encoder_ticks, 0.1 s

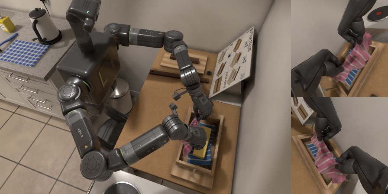R joints 86 46 -75 93 76 -67 21, 560 -183 198, -3 2 -100, 89 45 -2, 0, tips 17 40 125, 23 53 127, 3 48 126, -12 47 121, -28 49 110. L joints 88 11 -77 78 63 -72 41, 561 -65 199, -3 -2 -100, -89 46 2, 0, tips 15 -40 125, 21 -53 126, 4 -49 126, -13 -47 122, -28 -49 109. Torso joints 316. Base. Camera 533 -576 1045, -24 53 -81, 94 33 -6
3029,2573,1191,3106,2915,1287,2286,0,17,40,125,23,53,127,3,48,126,-12,47,121,-28,49,110,3049,2172,1169,2939,2759,1226,2514,0,15,-40,125,21,-53,126,4,-49,126,-13,-47,122,-28,-49,109,316,0,0,2048

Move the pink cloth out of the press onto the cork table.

3044,2628,1211,3166,2980,1208,2340,0,17,59,118,20,40,122,4,43,123,-12,47,122,-28,48,110,3057,2156,1193,2981,2804,1141,2608,0,17,-61,118,20,-40,122,4,-43,123,-13,-48,122,-27,-49,109,316,0,0,2048
